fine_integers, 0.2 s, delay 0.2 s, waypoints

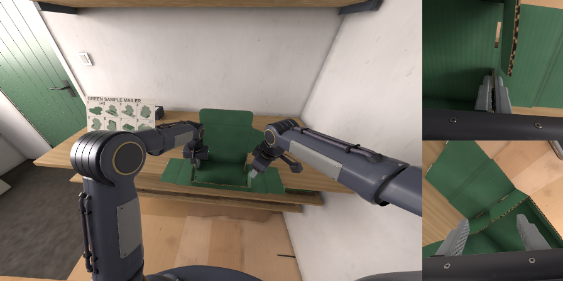R 449 -132 987, 28 3 -96, -77 60 -21, 68. L 532 132 889, 12 0 -99, -1 100 0, 3. Base. Camera 57 21 1415, 79 7 -61, 10 -100 1
44897,-13233,98704,-12806,25685,-1502,6811,53152,13248,88922,-181,30244,-11,252,0,0,0

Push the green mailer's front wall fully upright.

43836,-12163,98281,-16605,24062,-2136,9249,53003,13204,88133,-38,30349,-21,342,-8,-19,-6
